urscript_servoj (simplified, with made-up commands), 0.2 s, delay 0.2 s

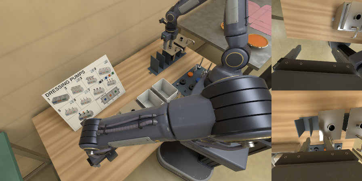R joints 7 28 -9 104 -21 44 19, 439 -322 198, 0 1 -100, -35 -94 -1, 46. L joints 9 9 -25 101 -14 60 -48, 359 447 303, 0 0 -100, -35 -94 0, 110. Torso joints 588. Base. Camera 194 491 906, 31 -46 -83, -87 -49 -5
right: servoj([0.1260, 0.4889, -0.1628, 1.8213, -0.3650, 0.7760, 0.3397])
right: rq_move(149)
left: servoj([0.1539, 0.1644, -0.4374, 1.7556, -0.2499, 1.0544, -0.8300])
left: rq_move(1)
set_torso([0.588])
set_base([0.000, 0.000, 0.0000])

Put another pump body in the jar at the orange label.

right: servoj([0.2706, 0.5043, -0.1644, 1.7167, -0.3296, 0.8105, 0.1576])
left: servoj([0.1535, 0.1643, -0.4375, 1.7559, -0.2508, 1.0541, -0.8291])
set_base([0.000, 0.000, -0.0001])
